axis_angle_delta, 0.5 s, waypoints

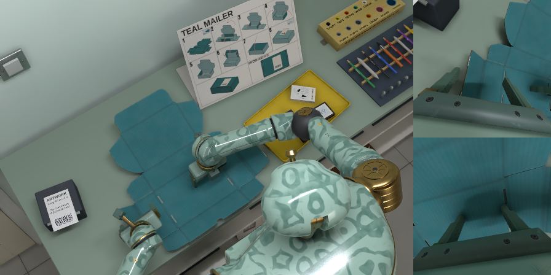R 444 -36 15, 3 0 -100, -3 -100 0, 84. L 434 224 66, 60 -15 -79, -1 -98 18, 97. Base. Camera -100 333 1570, 38 -26 -89, -57 -82 -1

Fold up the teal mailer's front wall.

right position: 0.0 -0.2 -1.2; rotation: -0.98 -0.20 -0.04 0.4; gripper: 8.4
left position: -5.2 -0.8 5.1; rotation: -0.28 0.91 -0.30 11.6; gripper: 10.0
base: 0.0 0.0 0.0
